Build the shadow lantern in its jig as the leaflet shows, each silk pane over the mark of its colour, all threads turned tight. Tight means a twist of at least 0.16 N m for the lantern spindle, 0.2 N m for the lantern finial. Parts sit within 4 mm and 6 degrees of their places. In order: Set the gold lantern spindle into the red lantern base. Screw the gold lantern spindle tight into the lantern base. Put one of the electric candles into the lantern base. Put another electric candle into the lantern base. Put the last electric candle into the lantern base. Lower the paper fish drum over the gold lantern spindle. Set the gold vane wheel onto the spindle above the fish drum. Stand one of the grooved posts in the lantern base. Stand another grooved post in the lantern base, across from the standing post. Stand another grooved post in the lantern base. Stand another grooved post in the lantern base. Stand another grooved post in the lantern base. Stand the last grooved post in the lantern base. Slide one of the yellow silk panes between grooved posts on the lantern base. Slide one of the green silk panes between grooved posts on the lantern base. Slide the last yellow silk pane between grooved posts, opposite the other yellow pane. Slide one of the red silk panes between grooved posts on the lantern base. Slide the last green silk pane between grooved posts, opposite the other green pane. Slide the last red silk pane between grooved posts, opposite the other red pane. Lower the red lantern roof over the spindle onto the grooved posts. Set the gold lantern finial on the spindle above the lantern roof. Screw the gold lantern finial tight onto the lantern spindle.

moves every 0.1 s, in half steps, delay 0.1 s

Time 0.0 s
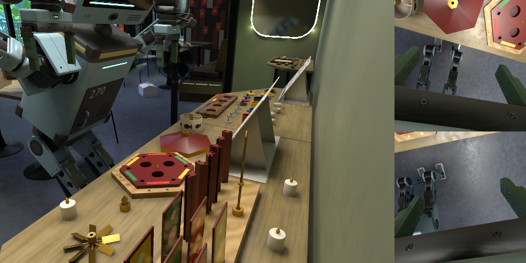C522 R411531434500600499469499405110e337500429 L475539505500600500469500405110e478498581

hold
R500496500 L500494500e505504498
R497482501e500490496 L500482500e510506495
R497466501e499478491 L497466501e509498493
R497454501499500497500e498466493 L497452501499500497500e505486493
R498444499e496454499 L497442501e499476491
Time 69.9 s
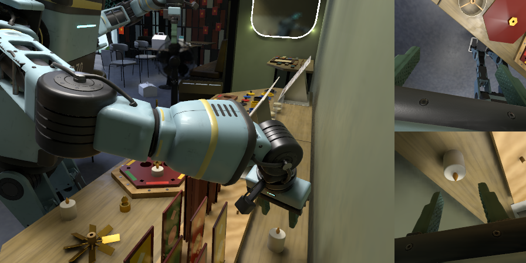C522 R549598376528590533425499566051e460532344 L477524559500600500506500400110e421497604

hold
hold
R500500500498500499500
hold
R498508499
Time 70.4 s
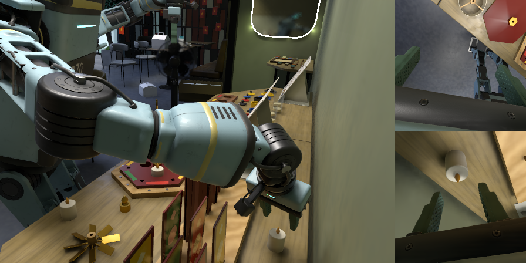C522 R549598376529590533425500567051e460532344 L477524559500600500506500400110e421497604

R495522496
R495536496
R499546497
R500546500
R498538499
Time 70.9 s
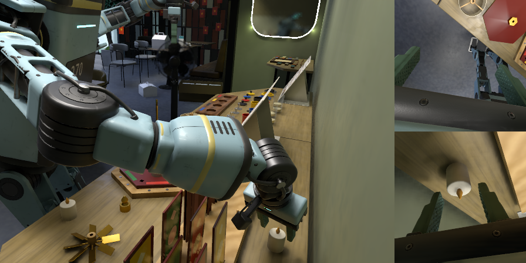C522 R549606375529590533425500567051e460535346 L477524559500600500506500400110e421497604

R500522500
hold
hold
R500500500500500500460
R500500500500500500460
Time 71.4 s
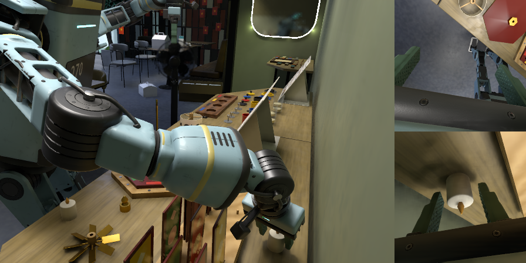C522 R548611375529590533425500567043e460538347 L477524559500600500506500400110e421497604

R500500500500500500460
R500500500500500500490
R500500500500500500490
R500500500500500500490
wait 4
R499486502
R500470506500496500500
R498458527500486500500e506478496
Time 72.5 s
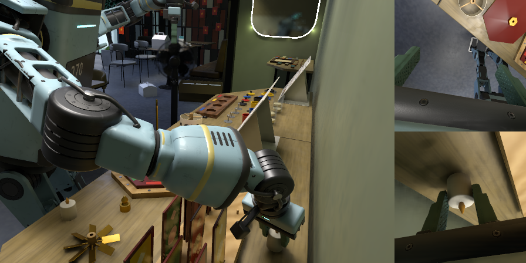C522 R548609376529590533425500566034e460537346 L477524559500600500506500400110e421497604

R496454552500476500500e513478505
R495444577499464502500e522478515
R495434592499454502500e531476526
R491432599499450502500e536476535
R493426600500448500500
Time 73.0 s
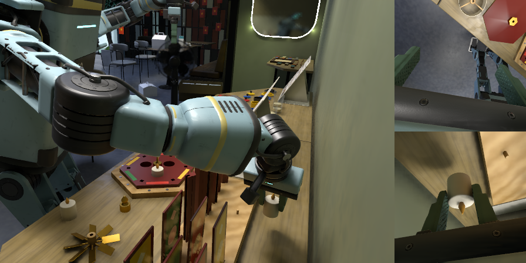C522 R547594394517590539409500541034e466530351 L477524559500600500506500400110e421497604

R490428596500448500500
R486432595499448502500
R481430596497446501500
R477430596498444499500
R469434593500440500500e536466565
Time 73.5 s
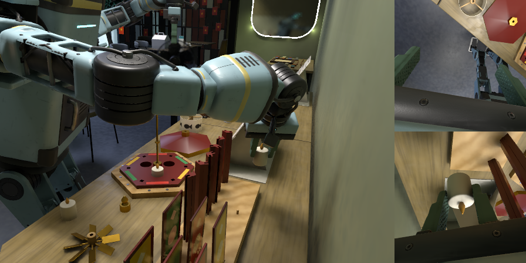C522 R543575420496591542400500491034e476524366 L477524559500600500506500400110e421497604

R459442592499436502500e532466568
R445458580499432502500e523478558
R428474567500426500500e514490544
R406496550501420503500e506502524
R394518537501418503500e502514511
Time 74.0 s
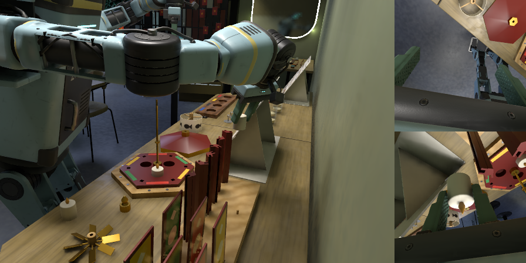C522 R528563441473591531426500433034e481519379 L477524559500600500506500400110e421497604

R391538523500416504500e500524506
R401540514502420505500e501524509
R424536508500438504500
R451524505501458503500
R476510502501480503500
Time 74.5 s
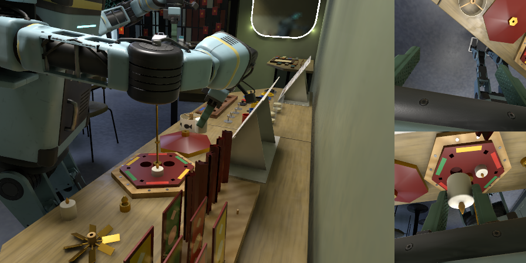C522 R504571446457590508480500402034e481524380 L477524559500600500506500400110e421497604

R494504500499494502500
hold
hold
B500500499
B497501489
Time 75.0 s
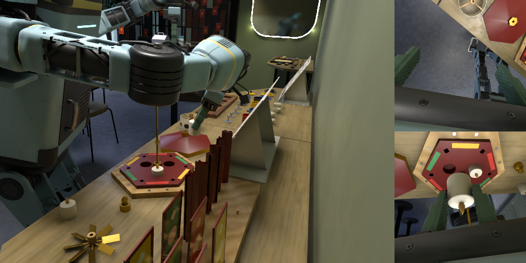C522 R501572446456590504490500401034e481524381 L477524559500600500506500400110e421497604

B493502472
R498500499 B489503457
B488504452
B489504458
B493502474
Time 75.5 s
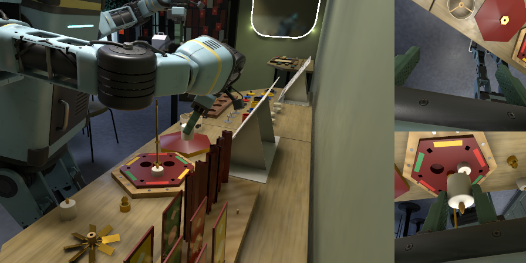C522 R493572434457590510477500403034e464524371 L483524548500600500493500400110e435497600

R502500501500500500500
hold
hold
hold
hold
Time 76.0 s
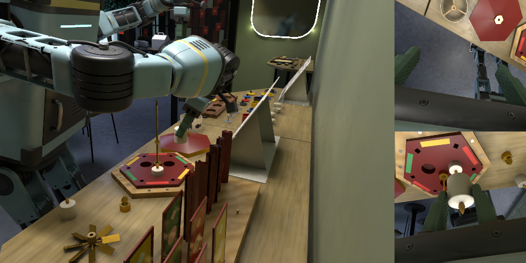C522 R492572431457590511474500403034e462524370 L485524546500600500491500400110e437497599

R492518516
R485540535
R475564557
R468578574
R464586580
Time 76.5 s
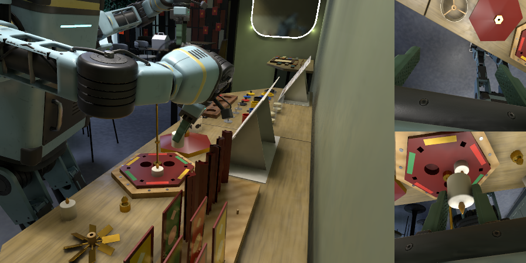C522 R488582440457590511474499403034e463532376 L485524546500600500491500400110e437497599

R467582577501500498500
R473566560
R483544539e500518528
R493522519
hold
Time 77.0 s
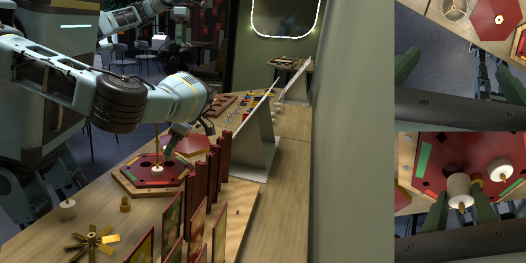C522 R481599455457590511474500403034e463540385 L485524546500600500491500400110e437497599

hold
hold
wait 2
R502504501
R504508500
R504510501
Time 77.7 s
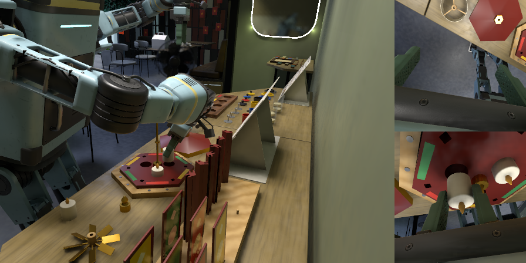C522 R481601456458590511474500403034e463540386 L485524546500600500491500400110e437497599

R504508501
R502508501
R500510500
R500512500
R500512500
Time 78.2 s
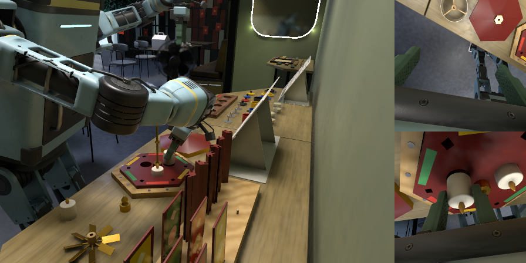C522 R482604456457590511474500403034e463541387 L485524546500600500491500400110e437497599

R500510500
R500510500
R500512500
R500512500
R500510500
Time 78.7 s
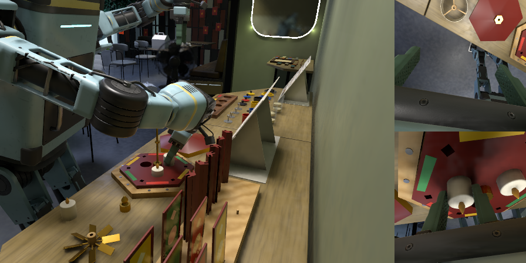C522 R482607456458590511474500403034e462543388 L485524546500600500491500400110e437497599

R500510500
R500512500
hold
hold
hold
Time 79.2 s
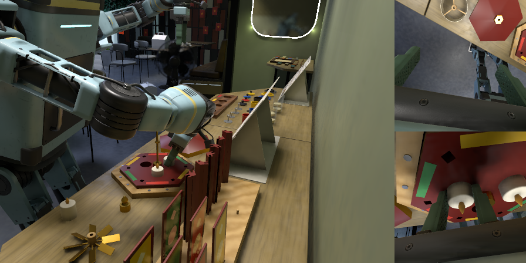C522 R482609456458590511474500403034e462544388 L485524546500600500491500400110e437497599

R500500500500500500514
hold
hold
hold
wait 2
R500478500
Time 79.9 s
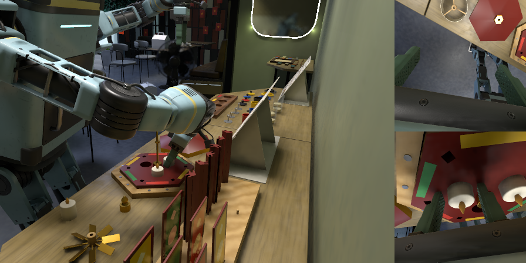C522 R482609456458590511474500403048e462544388 L485524546500600500491500400110e437497599

R501456498
R502452490501504503500
R496460477502508507500
R487458450504516517500
R474458426509520522500e476492414
